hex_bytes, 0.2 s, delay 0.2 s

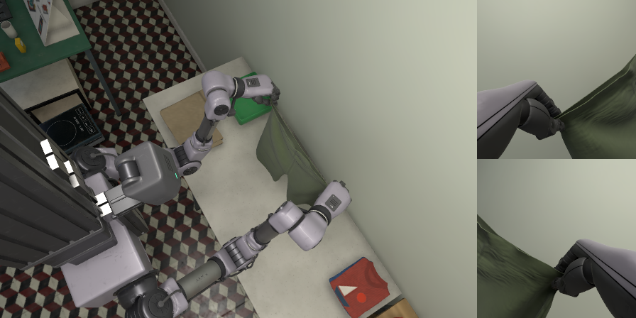R 344 1048 333, 31 85 43, 60 -52 60, 0, tips 10 43 124, 21 50 126, 5 54 127, -11 47 121, -28 48 109. L 175 1049 631, 53 85 5, -83 53 -20, 0, tips 15 -38 125, 21 -51 126, 5 -51 127, -11 -47 122, -28 -48 109. Base. Camera 1641, 5 93 37, 100 -6 0

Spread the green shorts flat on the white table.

800800800800800800FF1800800800800800800800800800800800800800800800800800800800800800FFF800800800800800800800800800800800800800800800800800800
